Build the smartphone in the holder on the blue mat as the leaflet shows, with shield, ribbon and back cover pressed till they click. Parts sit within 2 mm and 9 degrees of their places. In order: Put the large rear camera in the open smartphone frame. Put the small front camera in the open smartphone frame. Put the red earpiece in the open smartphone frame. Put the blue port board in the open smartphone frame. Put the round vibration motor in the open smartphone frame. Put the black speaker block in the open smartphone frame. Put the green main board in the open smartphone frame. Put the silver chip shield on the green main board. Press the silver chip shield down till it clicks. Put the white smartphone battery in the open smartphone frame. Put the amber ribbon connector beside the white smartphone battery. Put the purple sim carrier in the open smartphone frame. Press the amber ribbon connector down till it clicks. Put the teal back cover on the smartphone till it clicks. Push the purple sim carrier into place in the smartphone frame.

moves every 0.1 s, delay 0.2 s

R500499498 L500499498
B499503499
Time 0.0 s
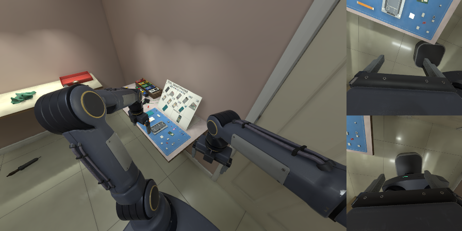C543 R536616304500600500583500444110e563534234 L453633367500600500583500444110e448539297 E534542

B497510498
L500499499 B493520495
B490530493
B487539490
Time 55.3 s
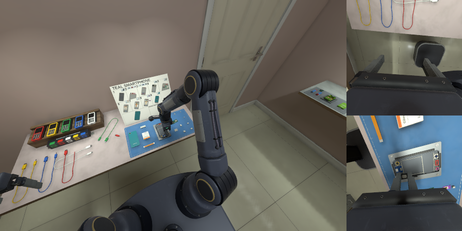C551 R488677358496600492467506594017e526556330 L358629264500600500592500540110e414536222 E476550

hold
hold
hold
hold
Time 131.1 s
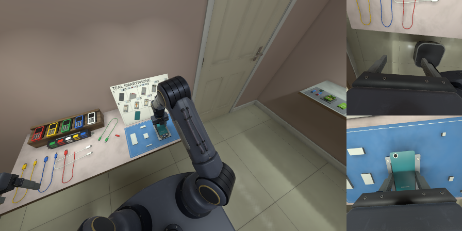C551 R479678370500600500591500541058e502560324 L358630263500600500592500540096e415536221 E476550

R504500492499500501500
R507500485
R507500487499500501500
R504501492
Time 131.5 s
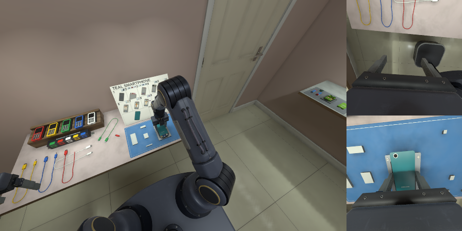C551 R479678368499600499591501541058e502560324 L358630263500600500592500540096e415536221 E476550

R502502497
R501502499
R501501501
R502501501
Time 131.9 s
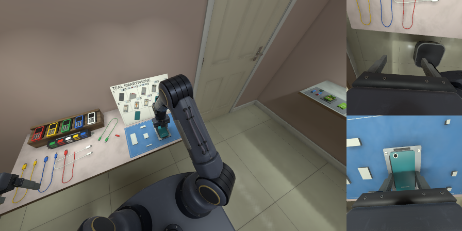C551 R481678366499600498591502541058e503558323 L358630263500600500592500540096e415536221 E476550

R502501500
R502501498
R502501498500500501500
hold
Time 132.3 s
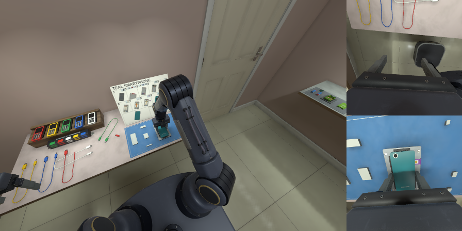C551 R481679366498600499591502541058e503558323 L358630263500600500592500540096e415536222 E476550

R501500498
R500501497
R500502498
R500504498
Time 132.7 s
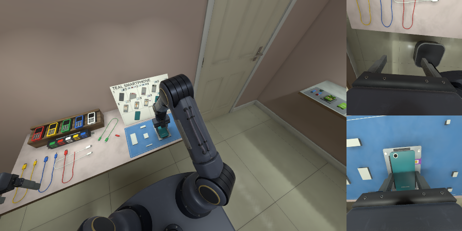C551 R481679366498600499591502541059e504558323 L358630263500600500592500540096e414536222 E476550

R500506498
R500508498499500499500
R501510499500500499500
R501511499
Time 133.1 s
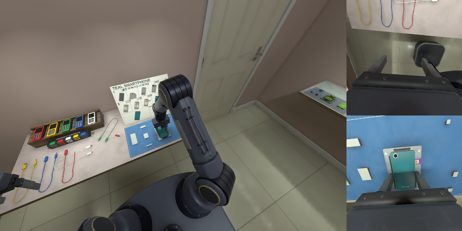C551 R480679366498600500591502541059e503558323 L358630264500600500592500540096e414536222 E476550

hold
hold
R501507499500500499500
R502503499
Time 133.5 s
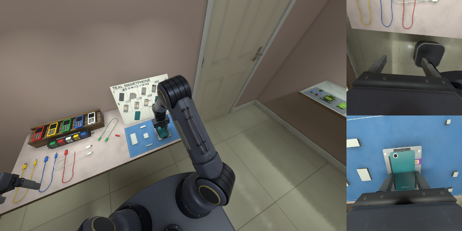C551 R480680366499600500591501541059e502559324 L358630264500600500592500540096e414536222 E476550

R502500500
R502497500
hold
R501497499
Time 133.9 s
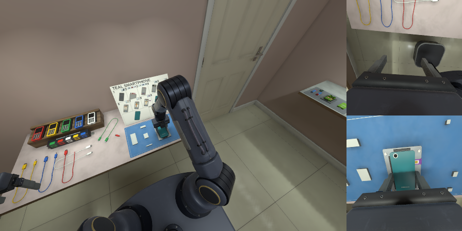C551 R481679366500600500591500541058e502559323 L358630264500600500592500540096e414536222 E476550

hold
hold
hold
R501501500
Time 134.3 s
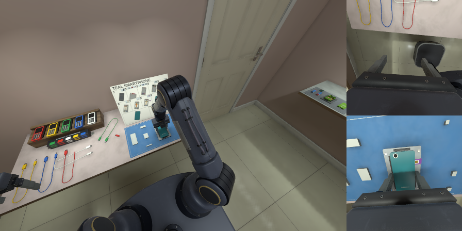C551 R481679366500600500591500541058e502558322 L358629263500600500592500540096e415536221 E476550

R501502500
hold
R501500499500500500510
R501500499500500500509
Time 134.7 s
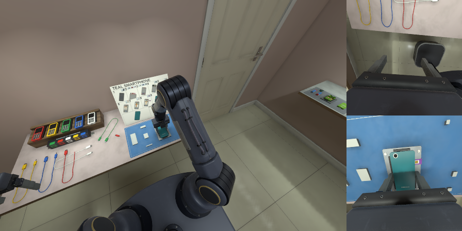C551 R481679366500600500591500541058e502559323 L358630263500600500592500540096e415536221 E476550

hold
hold
R501499500
R501495500
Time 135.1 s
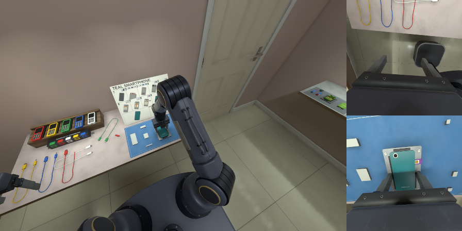C551 R481679366500600500591500541067e502559323 L358630263500600500592500540096e415536221 E476550

R501488499
R503477495
R505467490
R507458486
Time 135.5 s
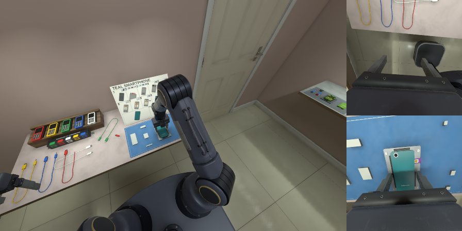C551 R481676365500600500591500541067e502557322 L358630263500600500592500540096e415536221 E476550

R507455486
R506462488
R505473491
R504486495
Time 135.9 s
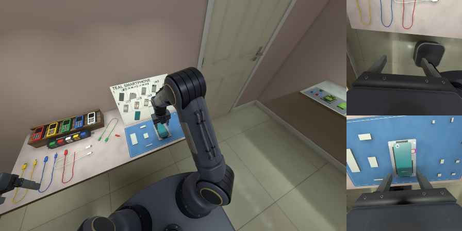C551 R483660361500600501591500541067e509547313 L358630263500600500592500540096e414536222 E476550

R502494498
hold
hold
R504504507500479500500e503504509
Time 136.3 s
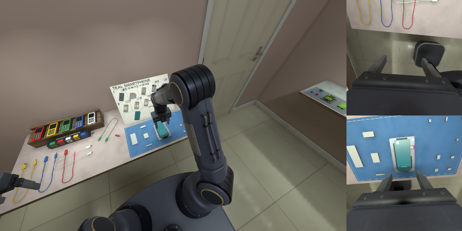C551 R484654359500600500591500541067e513543308 L358630263500600500592500540096e414536222 E476550

R508508514500459500460e510508519
R511512520500449500460e514511526
R512514522500448500460e515513527
R512518522500448500500
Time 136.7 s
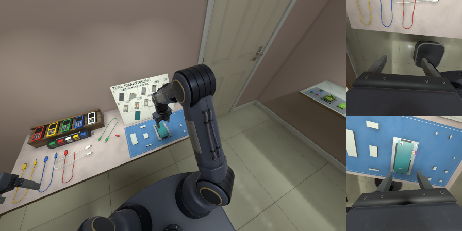C551 R486657363500600500570500571067e514544312 L358630263500600500592500540096e414536222 E476550

R512521522500449500468
R511526522500449501500
R511532520500451501500
R508532513501465500500
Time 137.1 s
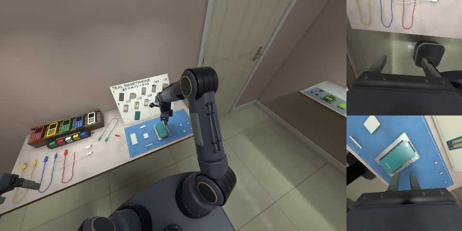C551 R490665372500600500503500600027e521551323 L358630263500600500592500540096e414536222 E476550

R504528507501480500500
R501516502501491500500
hold
hold
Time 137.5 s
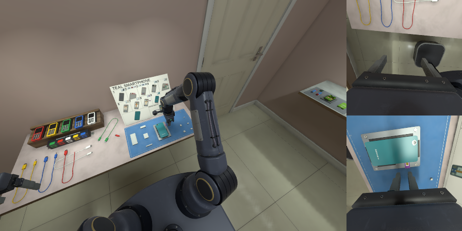C551 R493677377500600500460500592020e524560334 L358629263500600500592500540096e414536221 E476550

hold
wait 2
R501503500
R500507499
R500507499
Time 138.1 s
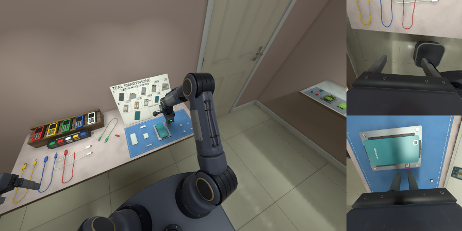C551 R493678377500600500459500591020e524561334 L358630263500600500592500540096e414536221 E476550

R500503499
R498500498
R495500497
R491500495
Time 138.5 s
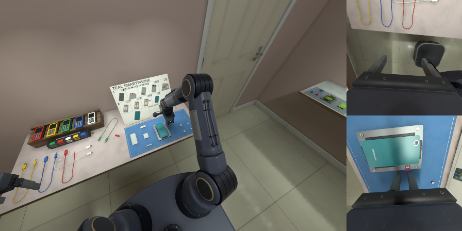C551 R492680377500600500459500591020e523563335 L358630263500600500592500540096e414536221 E476550

R488500494
R490500494
R494500496
hold
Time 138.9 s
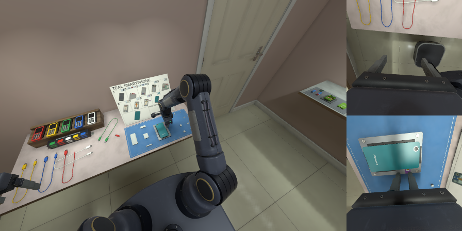C551 R489680376500600501460500591020e521563335 L358629263500600500592500540096e414536221 E476550

hold
hold
R502501499
R503500500
R504495500
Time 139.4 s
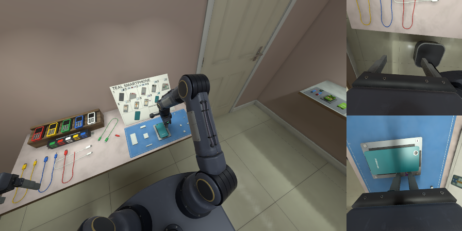C551 R487680375500600501460499591020e520562334 L358630263500600500592500540096e414536222 E476550

R503489499499502500500
R500480496499514500500
R498474492500527500540
R498472487500538500540
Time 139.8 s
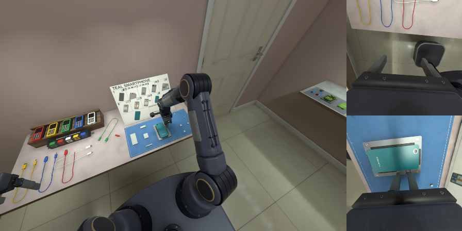C551 R488677375500600500462500593020e521561334 L358629263500600500592500540096e414536221 E476550

R496472483500544500540e488478473
R496475482500546500540
R495476481500547500538
R496478482500547500500 L501499500
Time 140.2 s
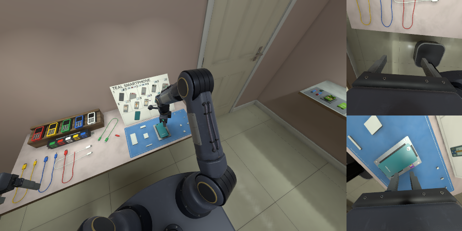C551 R486666370500600500516500599037e518553325 L358629263500600500592500540096e414535221 E476550

R496480482500546500500
R497482483500546500500
R497484485500541500500
R498490490499527500500
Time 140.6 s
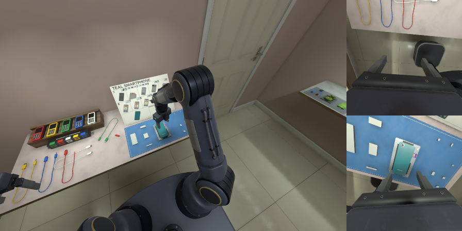C551 R484657362500600500574500567068e514546314 L358629264500600500592500540096e414536222 E476550

hold
hold
hold
R503504507500479502500
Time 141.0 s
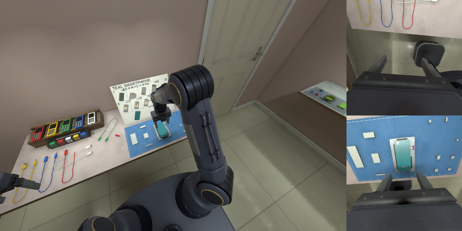C551 R483654359500600500591500541068e512543308 L358629264500600500592500540096e414536222 E476550

R505509515500459504460
R507513521500449505460
R507516522500448505460e518515531
R507519523501448505500e517519532
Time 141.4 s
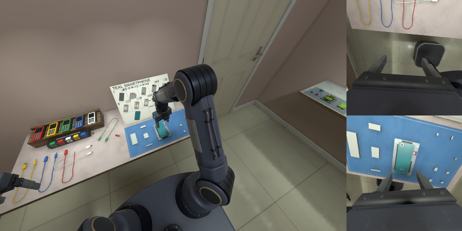C551 R485657363497600499571503571068e515545313 L358629264500600500592500540096e414536222 E476550

R507522524502447506500e519522532
R507528523503449507470
R507533521504450507500
R505533515503464505500
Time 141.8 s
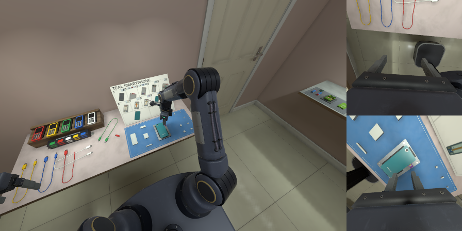C551 R487665373491600496504505600031e523552326 L358630263500600500592500540096e414536222 E476550

R502528508502479503500
R501517502501491502500
hold
R501499499501500500500
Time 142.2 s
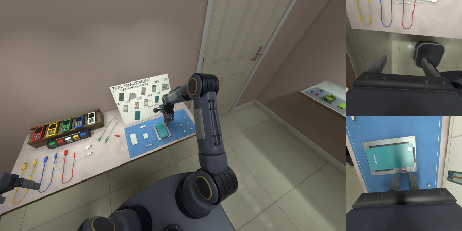C551 R488678378488599494460501591022e528563337 L358629263500600500592500540096e414536221 E476550

hold
hold
hold
hold
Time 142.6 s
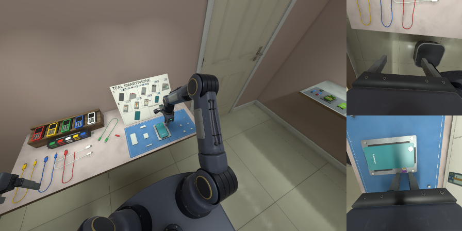C551 R488679379487599494459500591022e529564338 L358629263500600500592500540096e414536221 E476550

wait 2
R501503500
R501505500
R501506500
R501504500
hold
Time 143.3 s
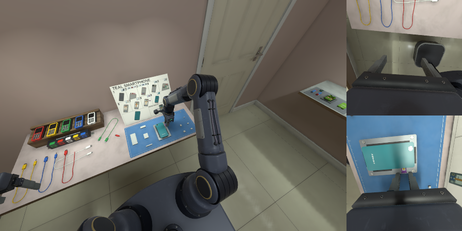C551 R489680379487599494459500591022e528565338 L358629263500600500592500540096e414536221 E476550

hold
R500500499500500500489
hold
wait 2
R501499499
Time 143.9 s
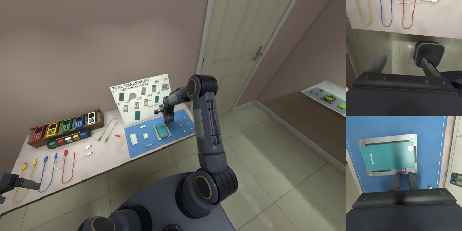C551 R489681379487599494459500591022e528566339 L358629263500600500592500540096e414536221 E476550

hold
R501499499500500500494
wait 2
R502500500501501499500
R502499501501502497500
R502499500502502495500
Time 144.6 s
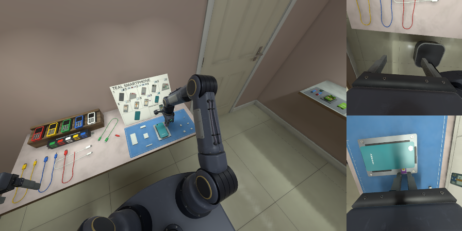C551 R489681379488599494459500591016e528566339 L358629263500600500592500540096e414536221 E476550

R501498500503501493500
R501498499504500492500
R501498500503500493500
R500499499502500496500
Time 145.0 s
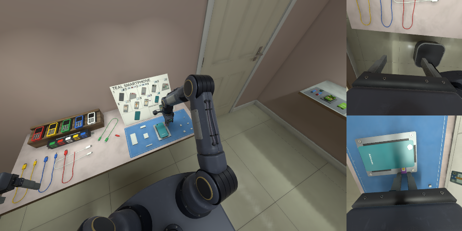C551 R489681379494600497461500592016e524565337 L358629263500600500592500540096e414536221 E476550

hold
R499500499
R498500498
hold
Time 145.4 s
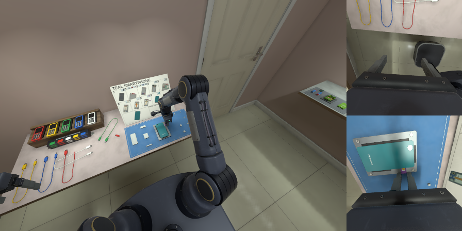C551 R489680379500600500461500592016e520564335 L358630263500600500592500540096e414536222 E476550

hold
hold
R499500499
R497500498
R496500498500500501500
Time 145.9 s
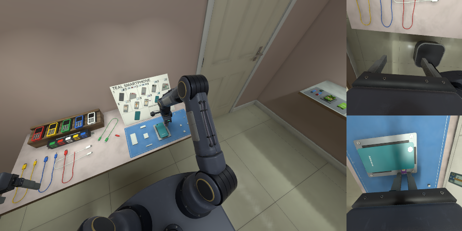C551 R488680379500600500461500592016e519564335 L358630263500600500592500540096e414536221 E476550

R497500498
hold
hold
hold
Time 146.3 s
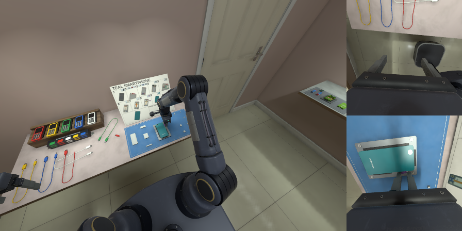C551 R487680378499600500461500592016e519564335 L358630263500600500592500540096e414536221 E476550

R501500499500500500510
R501500499500500500505
hold
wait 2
R504499501500499500500
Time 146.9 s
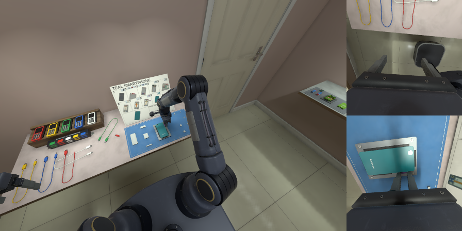C551 R487680378499600500461500592024e519564335 L358630263500600500592500540096e414536221 E476550

R507499501500498500500
R507499497
R506499492
R502499491
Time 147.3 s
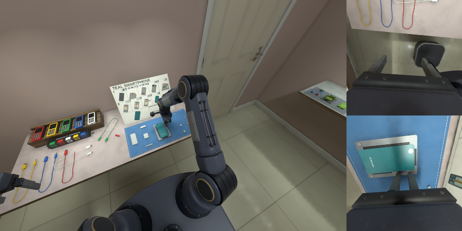C551 R488680378500600500460500592021e520564335 L358630263500600500592500540096e414536221 E476550

R498500494
R497500497
R498499498
R499499498
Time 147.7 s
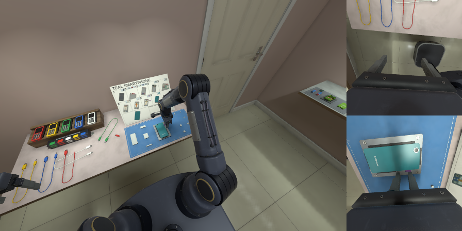C551 R488680376500600500459500591021e520562334 L358629263500600500592500540096e414536222 E476550

R499499498
hold
R500500499
hold
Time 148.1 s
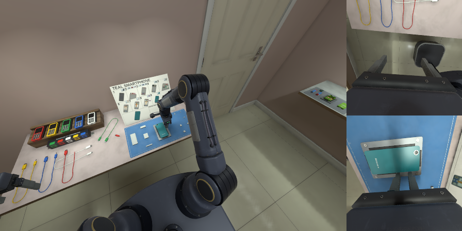C551 R488680375500600500459500591021e519562334 L358630263500600500592500540096e414536221 E476550

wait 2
R502499500
R504498501
R504494501
R502488499500502500500
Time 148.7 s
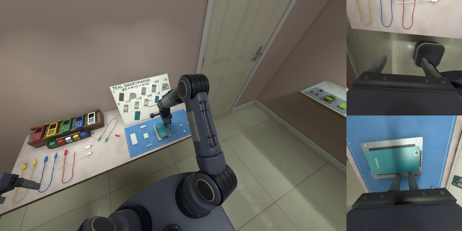C551 R488680375500600500459500591021e519562334 L358630263500600500592500540096e414536221 E476550

R500480495500514500500
R498473491500527500540
R496471487500538500540e489479476
R496473484500543500540
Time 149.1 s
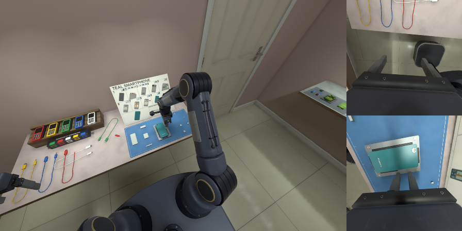C551 R488675374500600500472500596021e520560332 L358629263500600500592500540096e414536221 E476550

R496475482500547500540
R496477481500547500536
R496479482499546500500
R496480482499546500500
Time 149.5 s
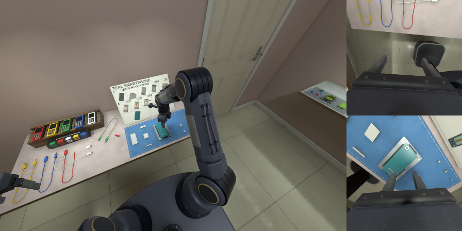C551 R486664368500600500533500595053e516551322 L358629263500600500592500540096e414536222 E476550

R496482482500546500500
R496484484500542500500
R498490490500527500500
R500496497500510500500
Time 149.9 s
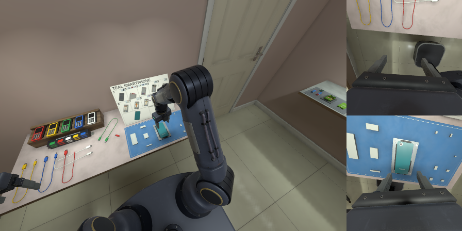C551 R484656361500600501583500555068e512545311 L358629264500600500592500540096e414536222 E476550

hold
hold
R502500499500500500500
hold
hold
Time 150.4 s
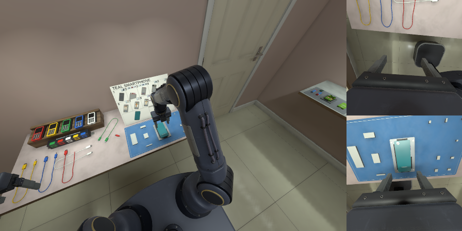C551 R483654359500600500591500541068e511543307 L358629264500600500592500540096e414536222 E476550

R501499500
hold
hold
hold
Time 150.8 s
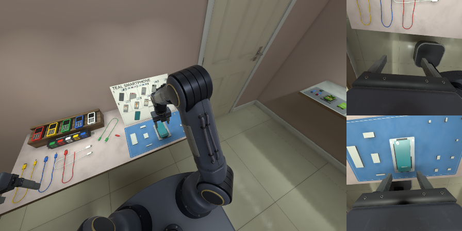C551 R484654359500600500591500541068e511543307 L358629264500600500592500540096e414536222 E476550

hold
hold
hold
hold
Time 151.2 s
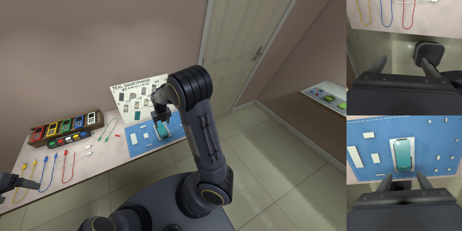C551 R484654359500600500591500541068e511543307 L358629264500600500592500540096e414536222 E476550

done
